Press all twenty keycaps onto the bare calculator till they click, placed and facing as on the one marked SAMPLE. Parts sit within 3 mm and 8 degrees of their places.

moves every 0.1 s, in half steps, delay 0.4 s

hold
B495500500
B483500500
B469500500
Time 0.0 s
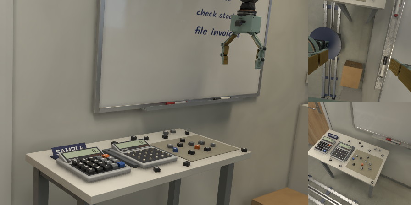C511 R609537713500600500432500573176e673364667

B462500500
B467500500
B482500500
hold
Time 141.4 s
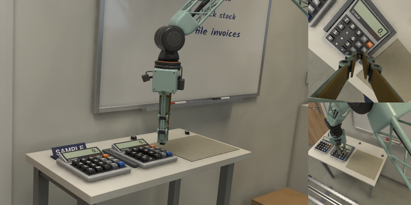C511 R513592578502600501532498595019e594432605

R485522491
R496518497497504504500
R502512500
hold
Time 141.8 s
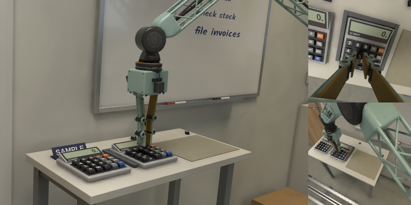C511 R499595571502600501571498570019e588443601

hold
hold
R500502500
R500504500
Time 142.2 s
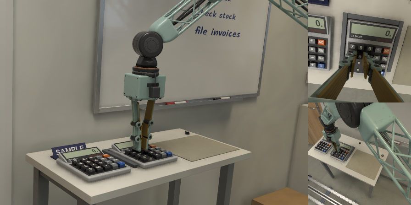C511 R498598571500600500574500567019e588444602

R500508500
R500510500
R500508500
hold
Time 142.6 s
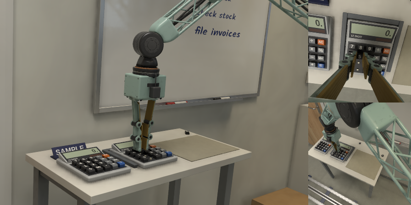C511 R498598571501600500574500568019e588444602

hold
R500502500500500502510
R500502500500500500509
R500502500500500500500
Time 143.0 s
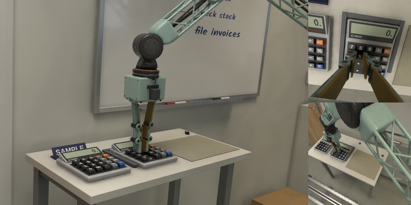C511 R498600571501600500574500568019e588445601

hold
R500492500
R500474500
R497462516500496500500
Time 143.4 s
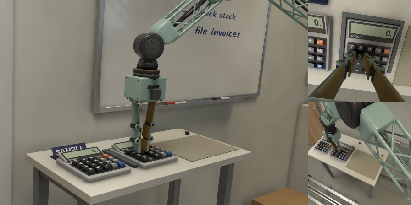C511 R498599571500600500574500568027e588445601

R494466548500492500500
R488484583500488500500
R485494611500484500500
R483502621500482498500
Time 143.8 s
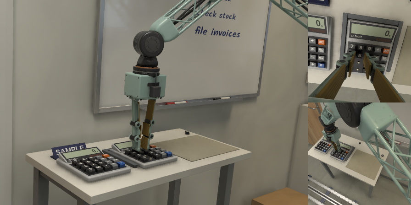C511 R498595572500600500573500568028e589442602

R482508625500480498500
R482510625500480500500
R484510625502480500500
R483512621502482500500
